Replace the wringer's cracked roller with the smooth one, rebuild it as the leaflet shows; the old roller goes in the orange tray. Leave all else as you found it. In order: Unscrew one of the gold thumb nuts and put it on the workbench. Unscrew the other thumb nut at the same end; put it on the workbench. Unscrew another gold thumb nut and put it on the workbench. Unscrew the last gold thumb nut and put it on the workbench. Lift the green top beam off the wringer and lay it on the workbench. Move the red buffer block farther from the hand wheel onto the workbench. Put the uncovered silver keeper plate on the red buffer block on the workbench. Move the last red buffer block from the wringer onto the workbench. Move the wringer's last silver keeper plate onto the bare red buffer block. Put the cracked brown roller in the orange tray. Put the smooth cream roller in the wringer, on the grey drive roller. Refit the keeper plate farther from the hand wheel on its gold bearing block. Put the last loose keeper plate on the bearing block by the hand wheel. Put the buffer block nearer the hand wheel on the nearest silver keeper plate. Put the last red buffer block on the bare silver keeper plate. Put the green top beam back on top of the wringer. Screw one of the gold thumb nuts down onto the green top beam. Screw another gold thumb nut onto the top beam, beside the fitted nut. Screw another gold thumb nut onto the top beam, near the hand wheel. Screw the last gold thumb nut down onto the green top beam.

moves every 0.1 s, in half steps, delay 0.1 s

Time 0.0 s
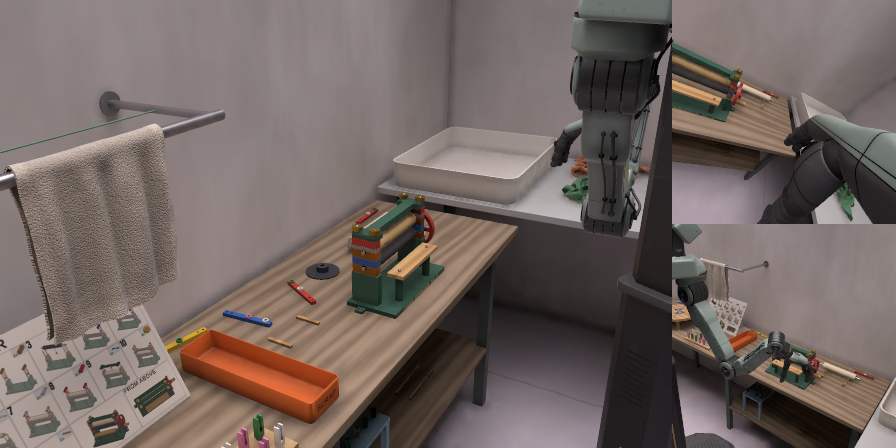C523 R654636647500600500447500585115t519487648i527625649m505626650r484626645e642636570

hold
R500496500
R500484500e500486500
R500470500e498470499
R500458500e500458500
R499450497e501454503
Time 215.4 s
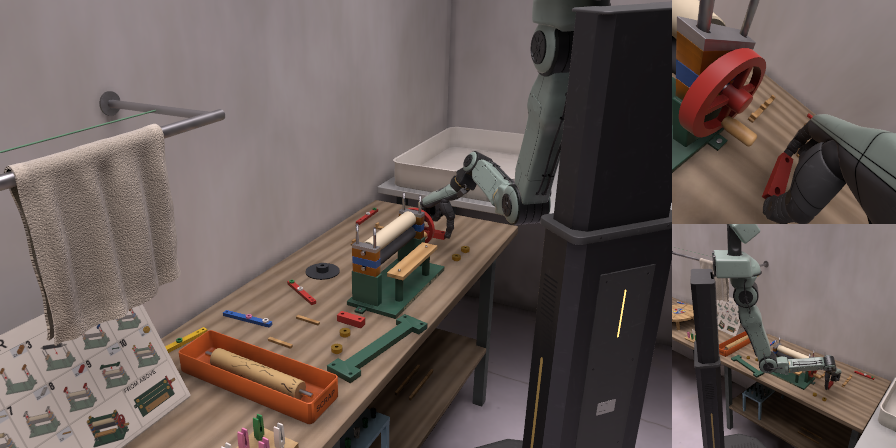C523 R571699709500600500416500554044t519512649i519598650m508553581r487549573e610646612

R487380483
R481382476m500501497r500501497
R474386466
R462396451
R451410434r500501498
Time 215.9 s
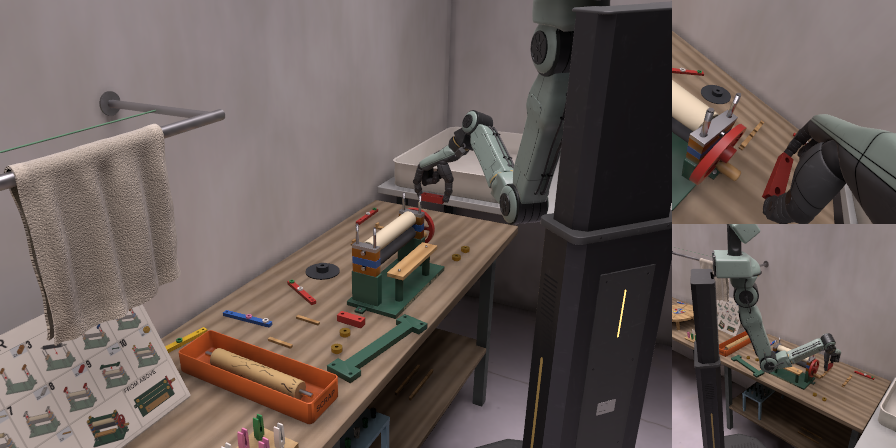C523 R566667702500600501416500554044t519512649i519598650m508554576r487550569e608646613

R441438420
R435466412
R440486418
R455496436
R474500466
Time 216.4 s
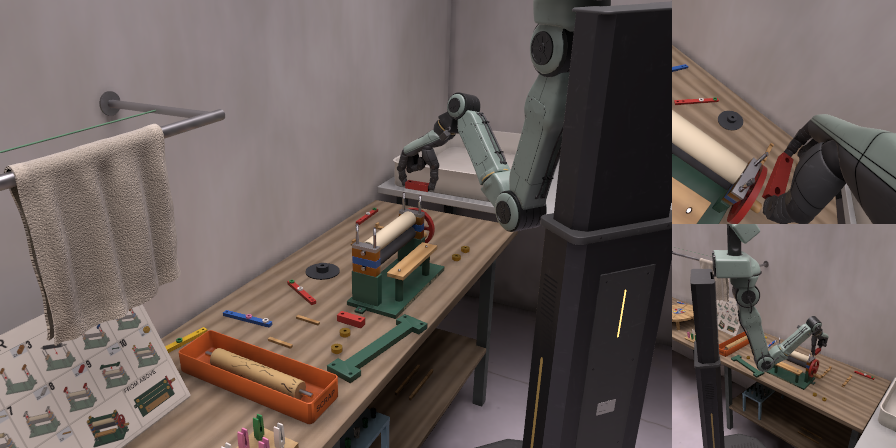C523 R550655681501600501416500554044t519513649i519598650m508554576r487551567e605648603

hold
R500500500
hold
R500500500
R498500499
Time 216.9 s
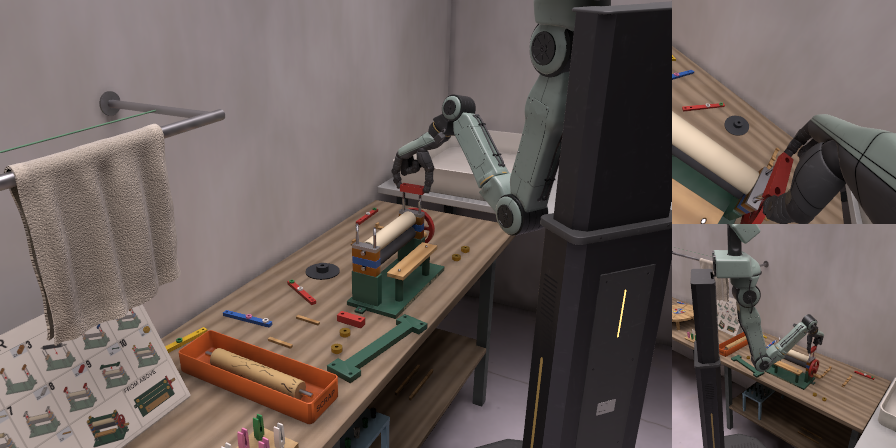C523 R548655678500600500416500554044t519513649i519598650m508554576r487551567e605648603

R496502501
R497504501
R500504500
R501504498
R501506498
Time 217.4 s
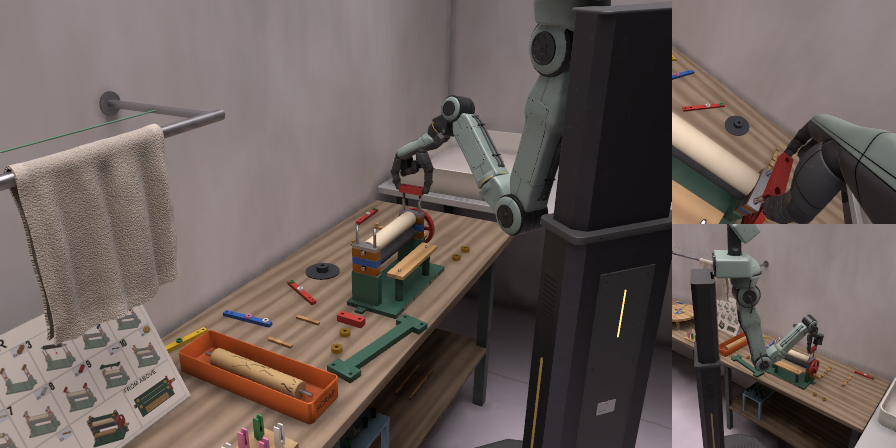C523 R548656678500600500416500554044t519513649i519598650m508554576r487551567e605648602

R500504500
R497502503
R499504502
R500506500
hold
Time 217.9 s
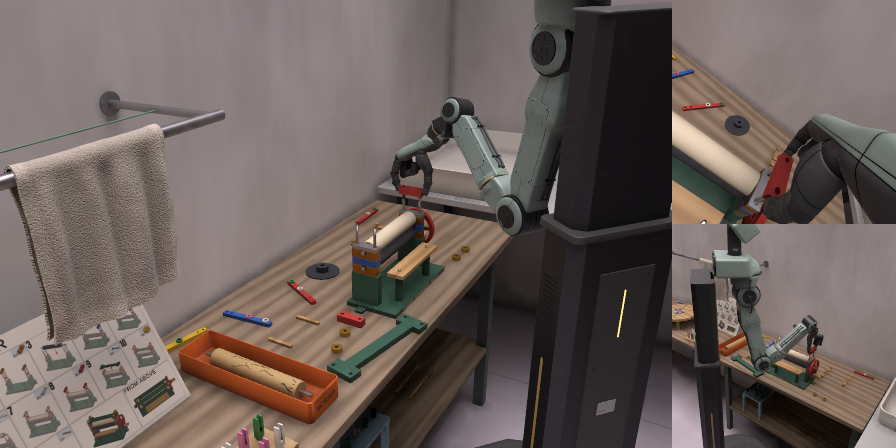C523 R548658678500600500416500554044t519512649i519598650m508554576r487551567e606648602

R501500498
hold
hold
R500516500
R502532501
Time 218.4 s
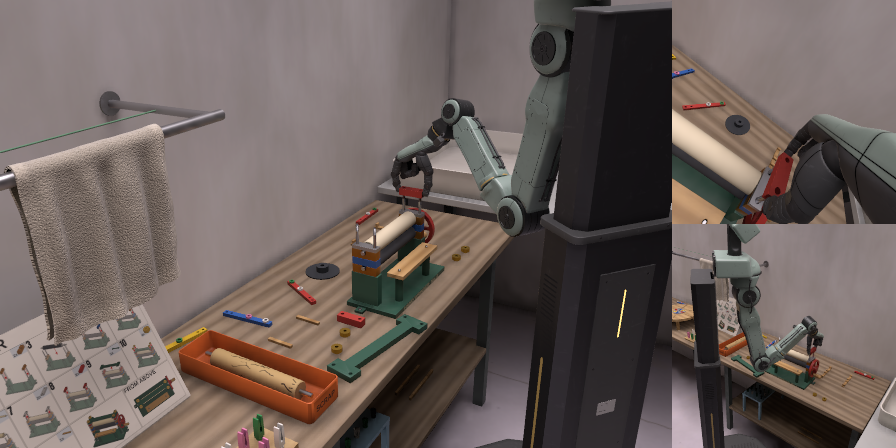C523 R548658678500600500416500554044t519512649i519598650m508554576r487551567e606649601

R502524501
R500508500
hold
hold
R500518500
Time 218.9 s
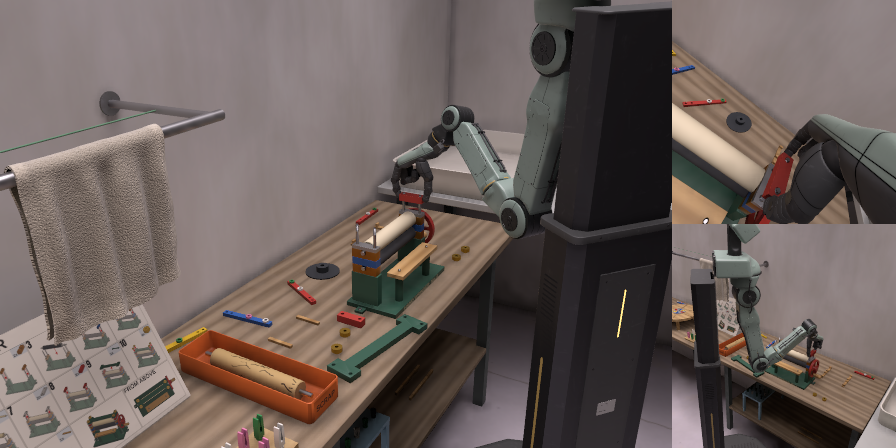C523 R548662678500600500416500554044t519513649i519598650m508554576r487551567e607649599

R500534500
R500534500
R500526500
R500518500
R500510500
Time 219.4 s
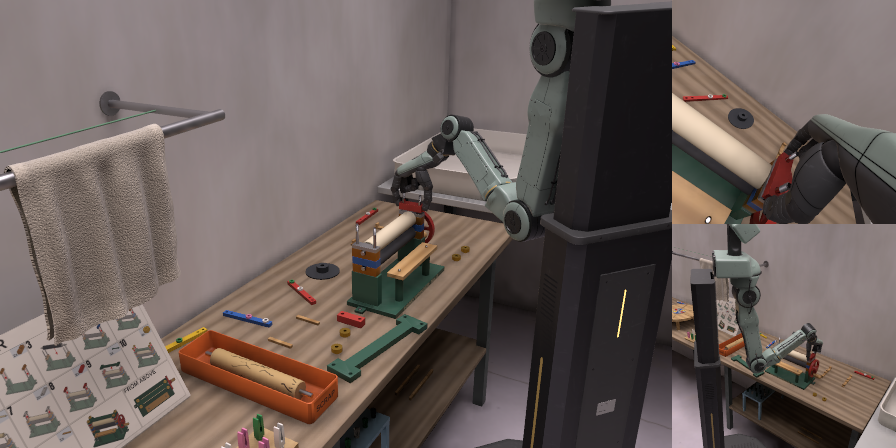C523 R548670678500600500416500554044t519513649i519598650m508554576r487551567e608650596

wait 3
Rt500509500i501491500
R500502500t501500500i500499500
Rt500499500i500501500
R501500498
Rt499500500i500501500
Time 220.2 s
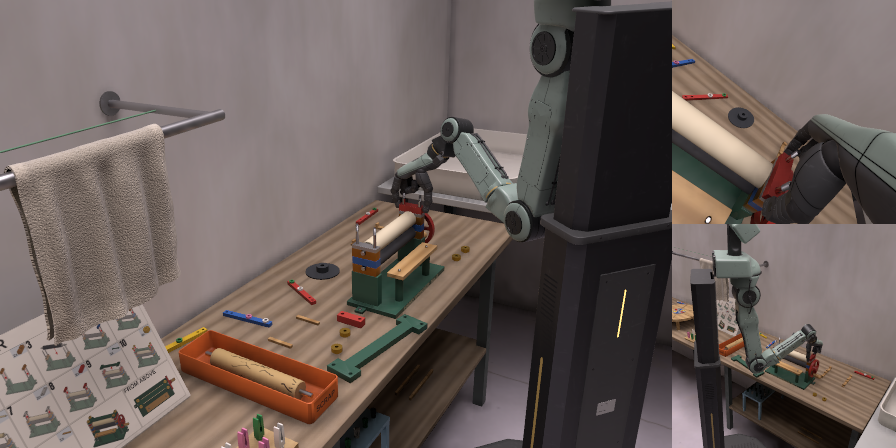C523 R548671678500600500416500554047t519511649i519600650m508554576r487551567e608650596

Rt500499500
Rt500495500i500505500m500500501r500500501
Rt500492500i500509500m500501505r500498506
Rt500491500i500510500m500500507
R500494500i500507500m500498512r500499507
R500472500m500499511r500499507
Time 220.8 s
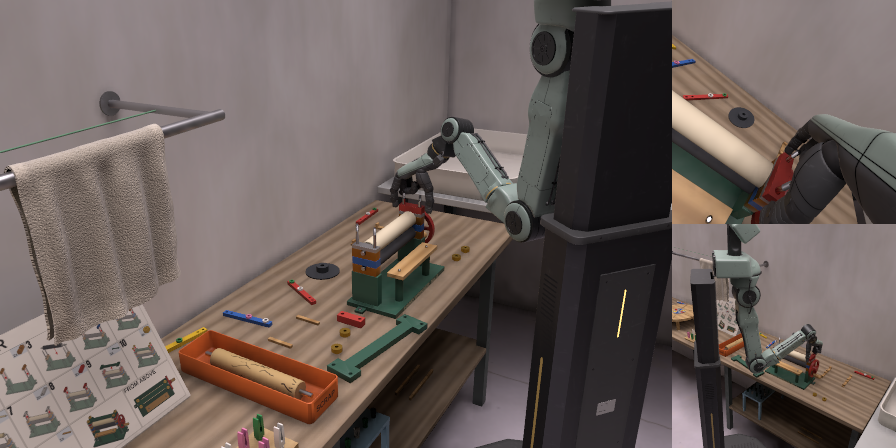C523 R548670678500600500416500554061t519502649i519610650m508554582r487549573e609650595

R497452497m500500510
R489458483m500500503r500500503
R478474465m500500498
R461488436
R444496411
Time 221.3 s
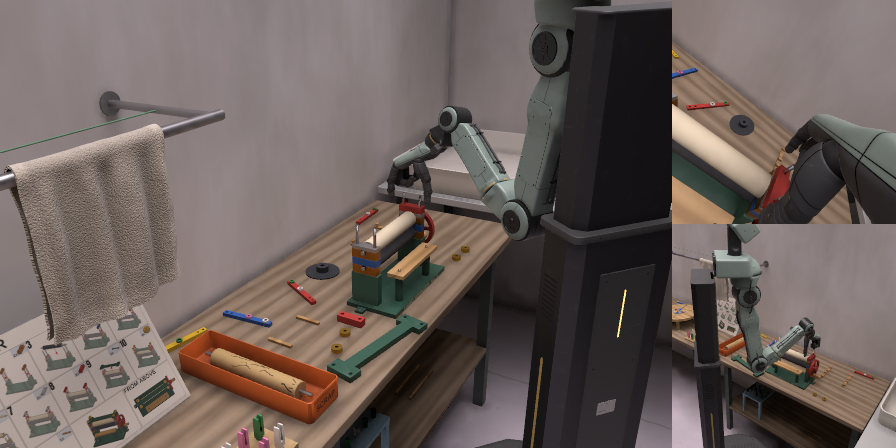C523 R544661672500600500416500554064t519500649i519612650m508553591r487549579e607649597

R439500401m500500499
R440500399
R441500401
R442500406
R443502408
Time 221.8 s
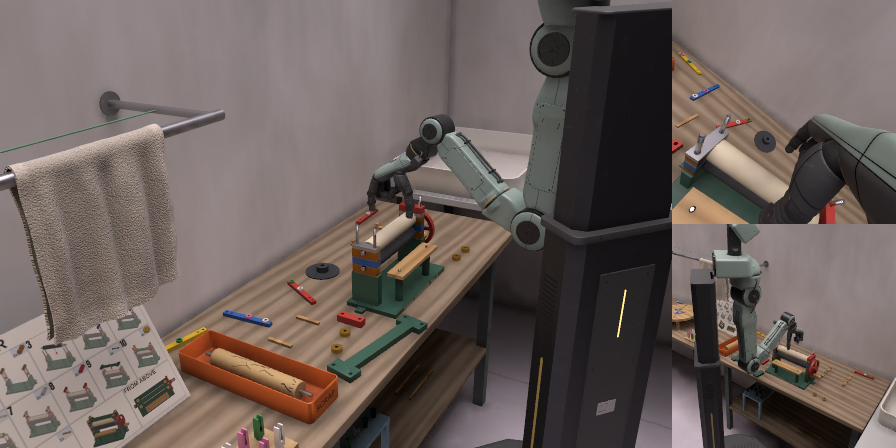C523 R527661643501600501416500554064t519500649i519612650m508553590r487549579e611651585

R443500408
R443500408
R442506406
R442514406
R444538411
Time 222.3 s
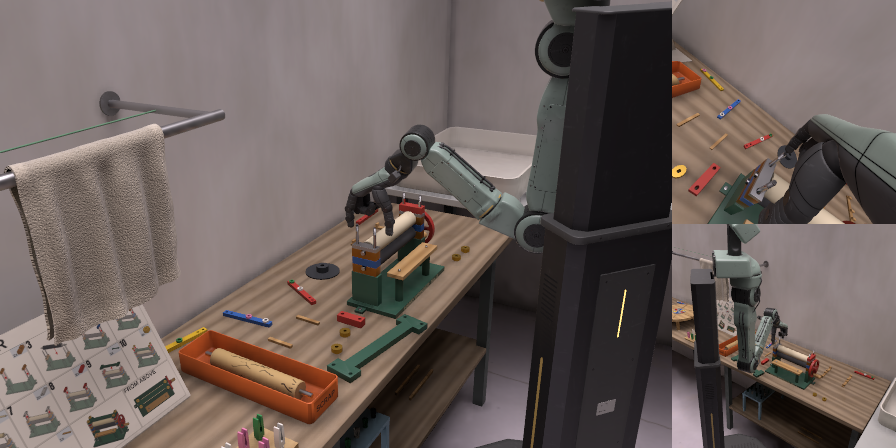C523 R511663617501600501416500554064t519500649i519612650m508553590r487549579e609650584

R452568420
R462596438
R475614457
R484626473
R491630484
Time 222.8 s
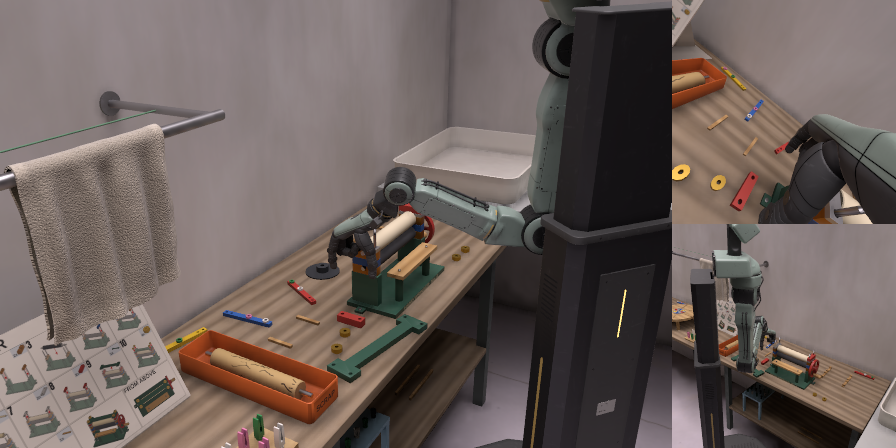C523 R501689601501600500416501554063t519500649i519612650m508553590r487549579e612651583

R496614492
R501592498
R501556503
R501522503
hold
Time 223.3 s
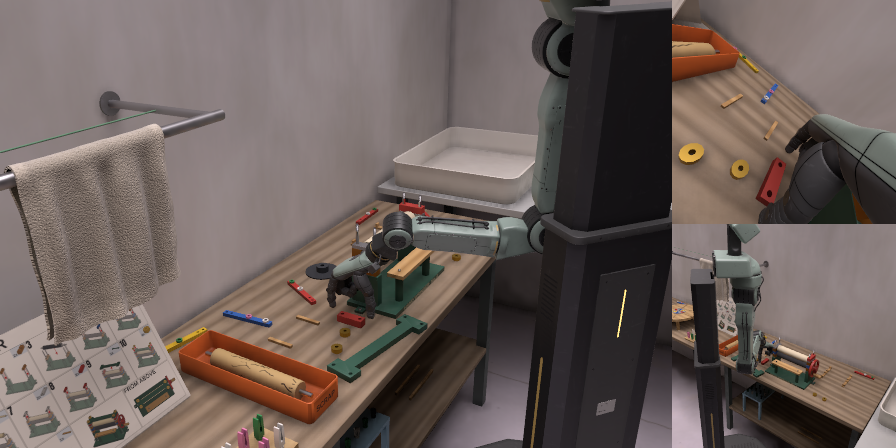C523 R501709600500600500415500553063t519500649i519612650m508553590r487549579e614651583

hold
R501500503
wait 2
R499500502
hold
R499500502
hold
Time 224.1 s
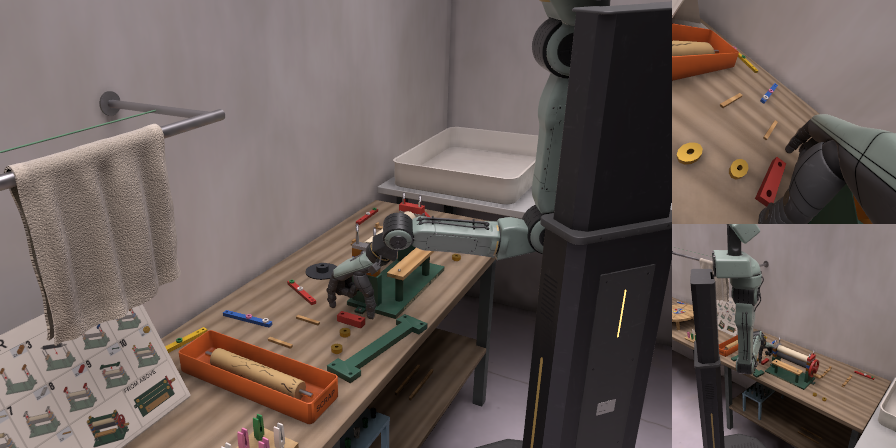C523 R501709600500600500416500554063t519500649i519612650m508553590r487549579e614651583

hold
R502514501t500503500i500499500
R502528501t500505500i500497500
R502530501i500496500
R500524500
R500514500t500504500i501498500m500500499
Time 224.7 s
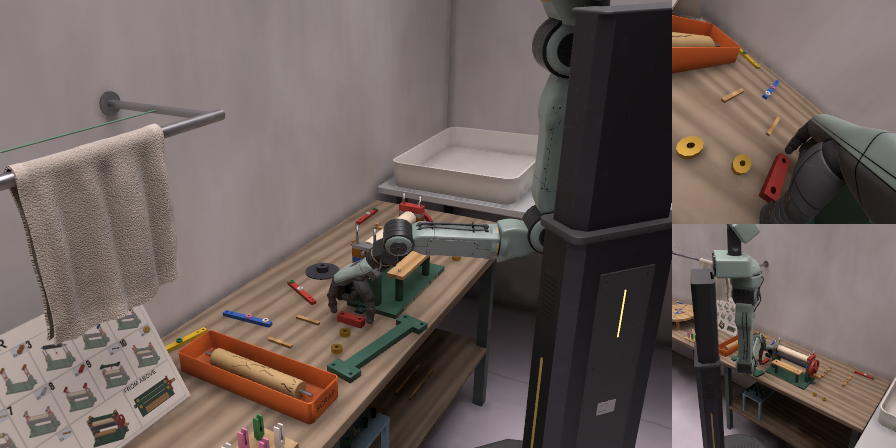C523 R501714600500600500416500553057t519504649i519609650m508553590r487549579e614651583

Rt500501500i501500500m500499500
Rt500502500i500499500m500499500
Rt500499500m500500501
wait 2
R501500498
R499500497
hold
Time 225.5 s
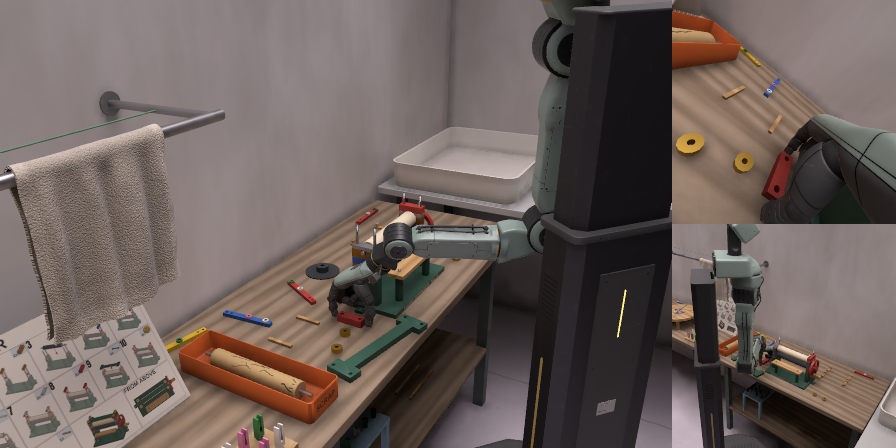C523 R501716600500600500416500554055t519506649i519607650m508552590r487549579e614651583

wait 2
Rt500503500i500498500
Rt500507500i500494500
Rt500510500i500491500
Rt500511500i500490500
Rt500499500i501500500m500500499
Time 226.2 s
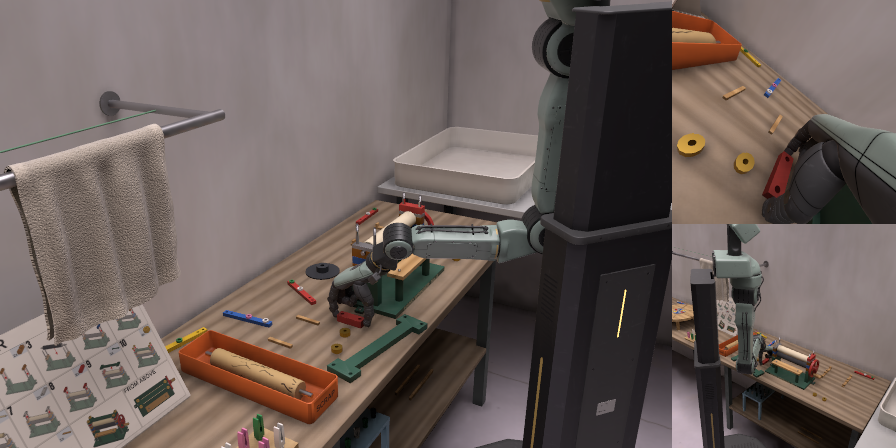C523 R501716600500600500416500554045t519513649i519601650m508552590r487549579e614651583

Rt500505500i501494500m500500498r500500499
Rt501512499i502488499m500499496r500500496
Rt501516499i501484499m500500496
R500482500m500500496r500500496
R500448500t501519498i501483498m500500496r500500497
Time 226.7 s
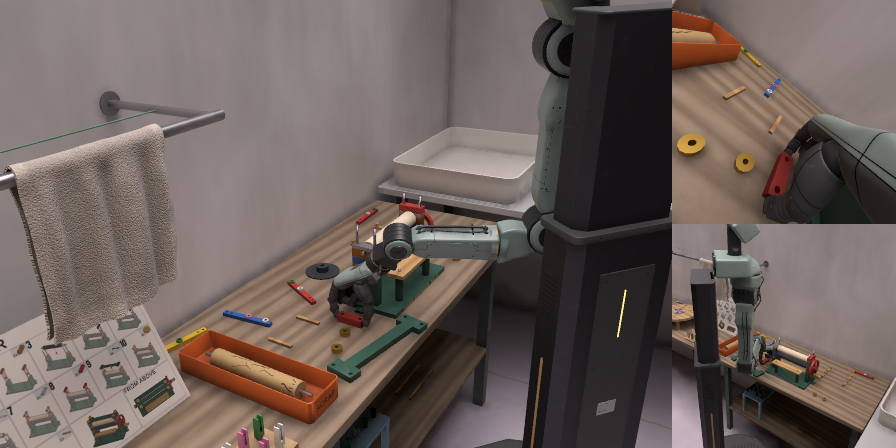C523 R501715600500600500416500554043t520513649i520599650m508552586r487549576e614651583

R502414501m500500496r500500497
R503392503m500500496r500501497
R504378508
R504374512t501518498m500500496r500501497
R509376518
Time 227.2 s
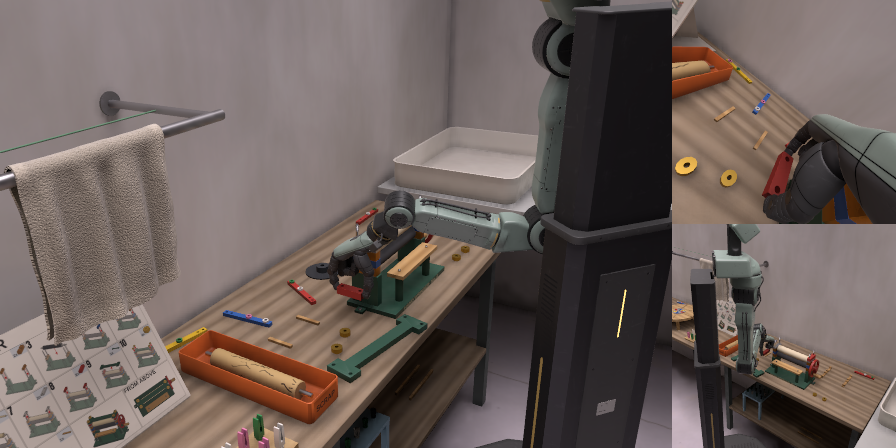C523 R501688601499600500416500554043t520514649i519599650m508552580r487550571e613651583

R512376525m500501497r500501497
R519382536
R527392552
R532416560
R535448563
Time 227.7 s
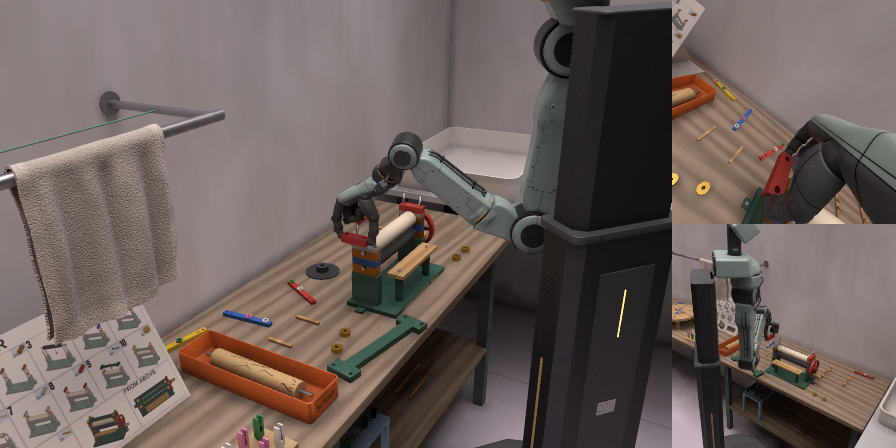C523 R506660609499600500416499553043t520514649i519599650m508553576r487551568e604650584

R528480554
R518508534
R509516516
R502510505
hold
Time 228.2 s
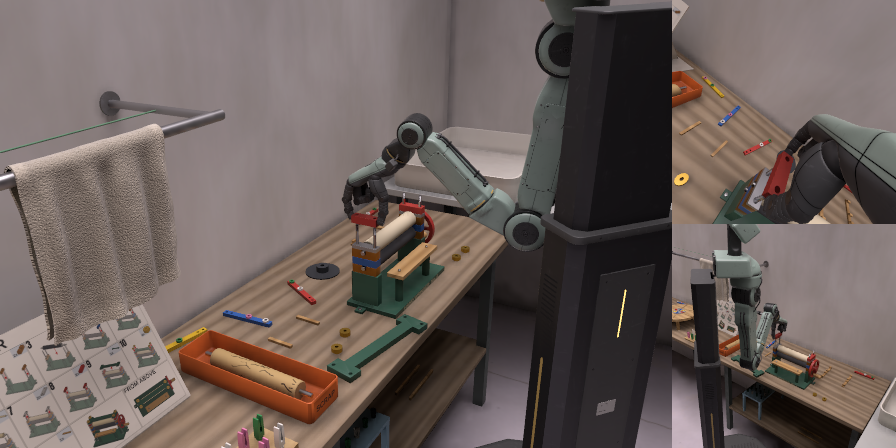C523 R512655621500600500415500553043t520514649i519599650m508553576r487551568e604650586

hold
hold
R502502501
R501506503
R502506501
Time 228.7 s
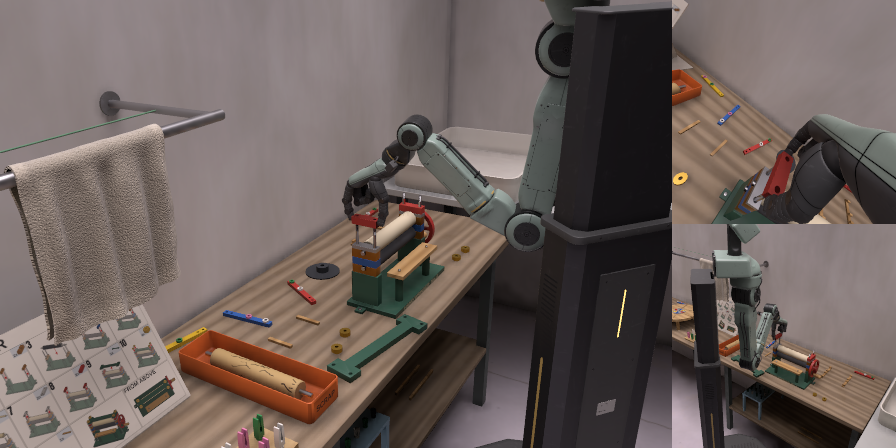C523 R512656621500600500416500554043t520514649i519599650m508553576r487551568e605650586

R501506498
R500504500
R497504501
R497504501
R500504500
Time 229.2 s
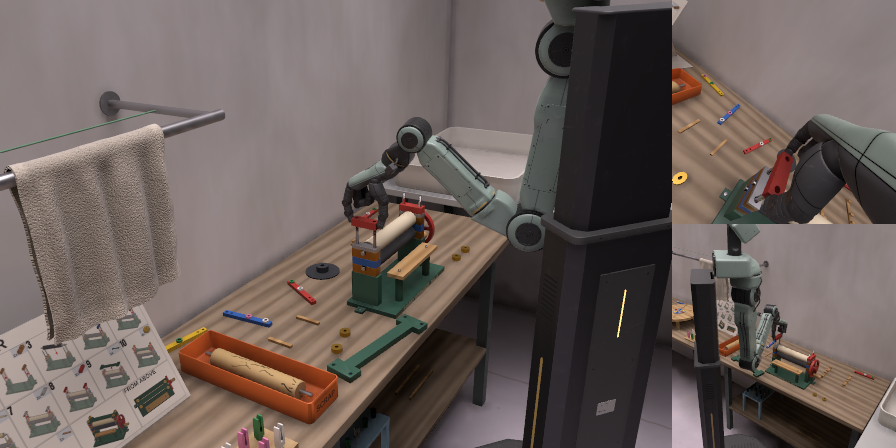C523 R512657621500600500416500554043t520514649i519599650m508553576r487551568e605650586

hold
hold
hold
R502518501
R502532501
R500524500
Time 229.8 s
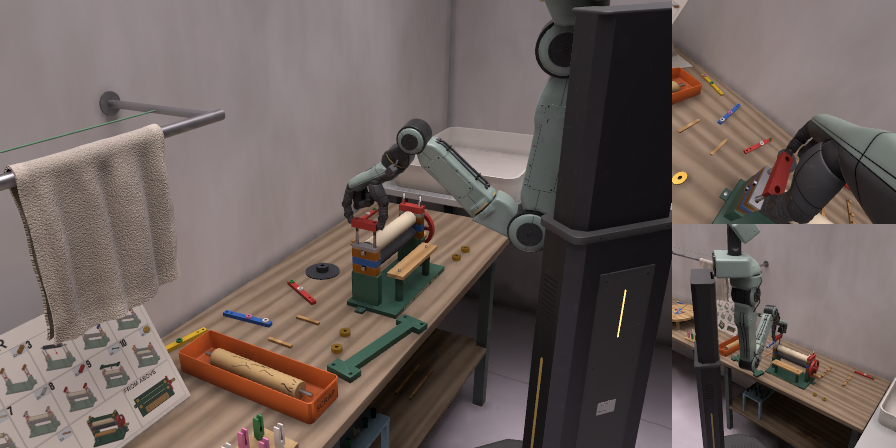C523 R512661621500600500416500554043t520514649i519599650m508553576r487551568e608650585

hold
hold
hold
R500518500
R502536501
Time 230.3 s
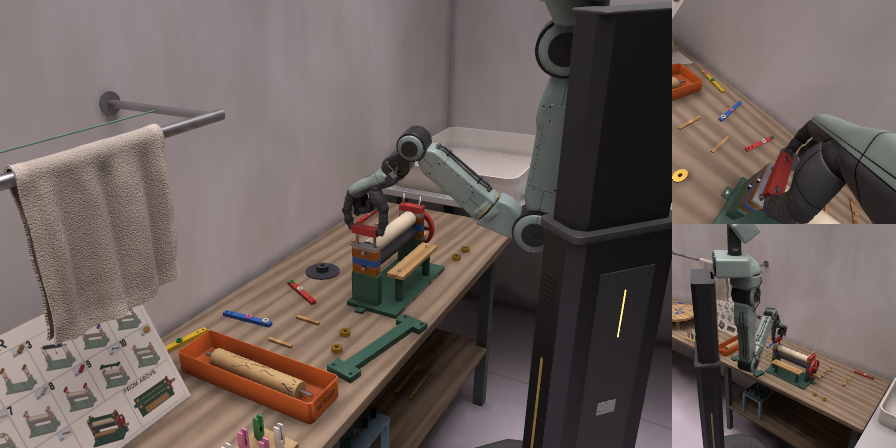C523 R512664621500600500416500554043t520514649i519599650m508553576r487551568e609650584

R502536501
R500526500
R500516500
R500508500
hold
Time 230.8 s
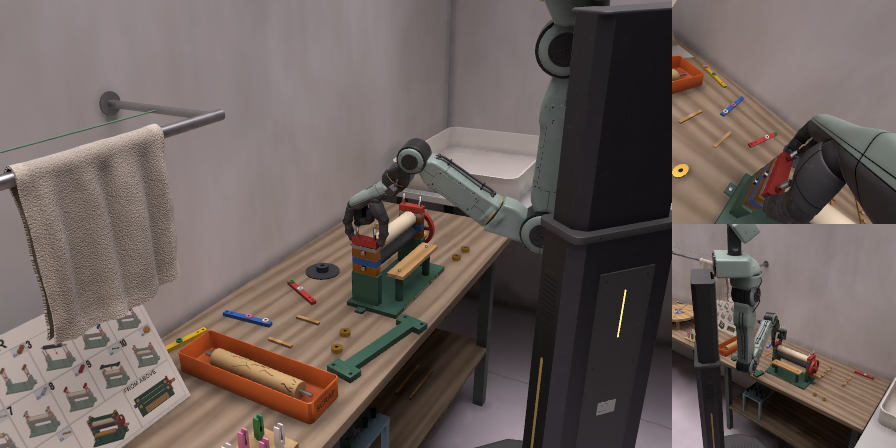C523 R512670621500600500416500554043t520514649i519599650m508553576r487551568e613651583

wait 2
Rt500509500i501491500
Rt500501500i500499500
Rt500499500i500501500
hold
Rt500499500i500501500
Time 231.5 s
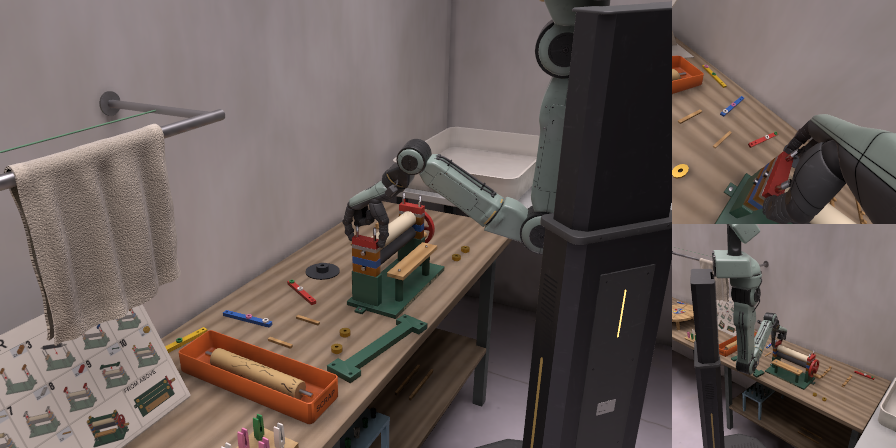C523 R512670621500600500416500554046t520512649i519601650m508553576r487551568e613651583

hold
Rt500495500i500505500m500500501r500500501
Ri500504500m500499506r500498506
Rt500497500i500502500m500498509r500499506
Rm500499509r500499507
Rm500501506r500499506
Rm500501504r500499505
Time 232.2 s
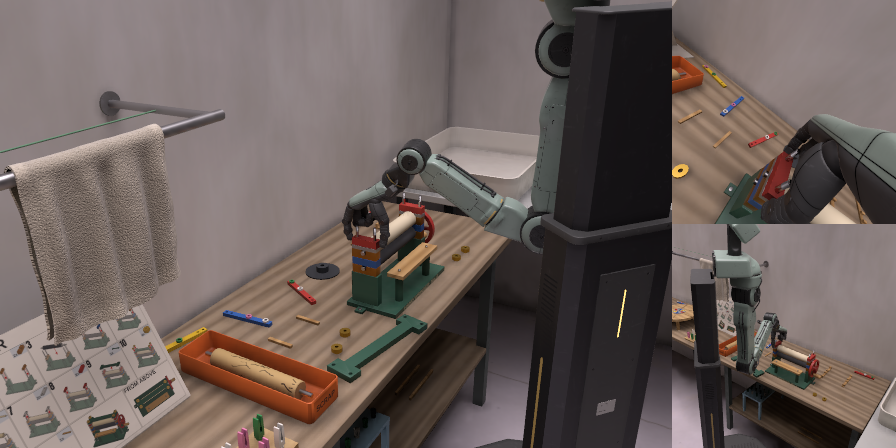C523 R512670621500600500416500554052t520507649i519605650m508552586r487549575e613651583

hold
hold
R500498500m500500501
R500486500e503484499
R500470500e503466499
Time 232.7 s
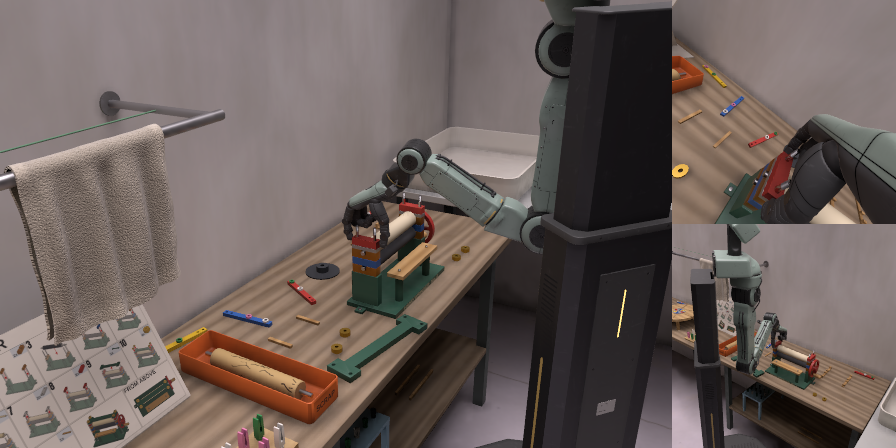C523 R512670621500600500416500554052t520507649i519605650m508552589r487548579e613651583

R500456500e500458500
R501450498e496458501
R500450500e497458501
R500454500e498458499
R500458500e500458500
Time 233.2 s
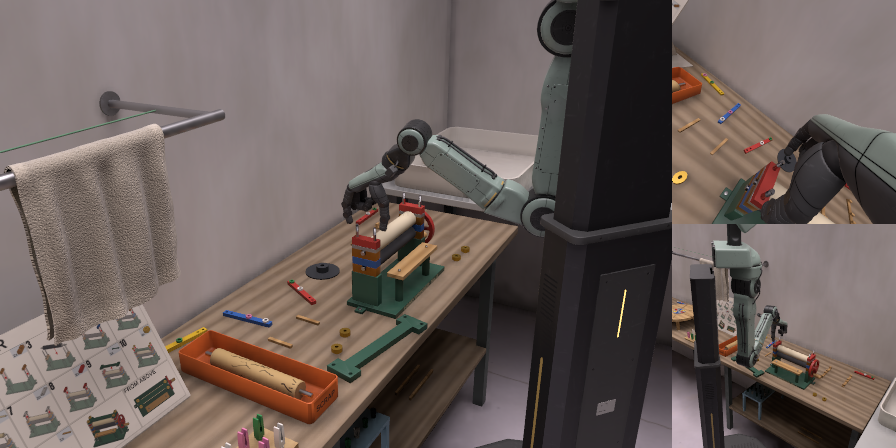C523 R512657621500600500416500554052t520507649i519605650m508552590r487548579e612640583

R500460500e500458500
R500460500e502458501
R500460500e503458499
R500466500e505458498
R500480500e507468498
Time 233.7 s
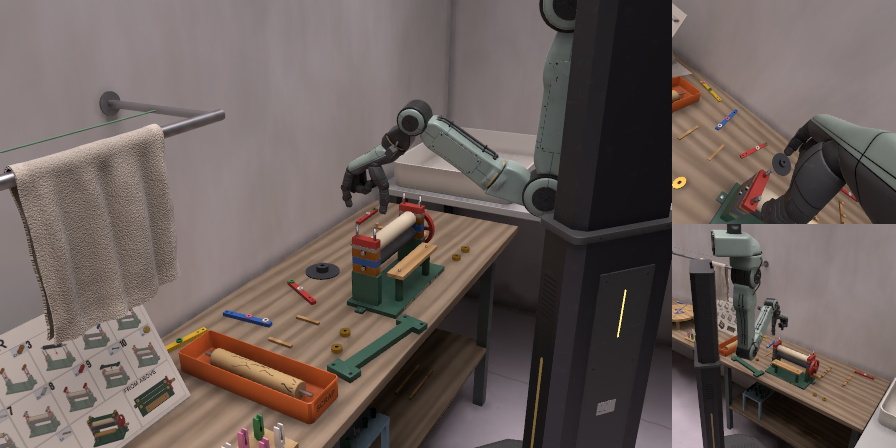C523 R512645621500600500416500554052t520507649i519605650m508552590r487548579e612626583

hold
hold
hold
hold
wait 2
Rt500496500i502505501m499501511
